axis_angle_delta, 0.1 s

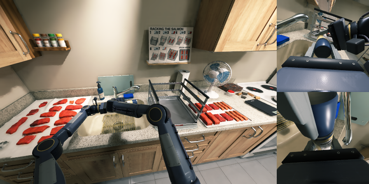R 695 4 289, 72 -41 -57, 65 9 76, 53. L 676 94 298, 12 -99 2, -97 -11 21, 50. Base. Head -8 32. Camera 63 -11 808, 84 -12 -53, -14 -99 0

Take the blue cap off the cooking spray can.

right position: 0.0 0.2 0.0; rotation: -0.85 0.51 0.08 0.1; gripper: 6.8
left position: -0.1 -0.3 0.0; rotation: -0.13 0.08 -0.99 0.7; gripper: 4.0
base: 0.0 0.0 0.0
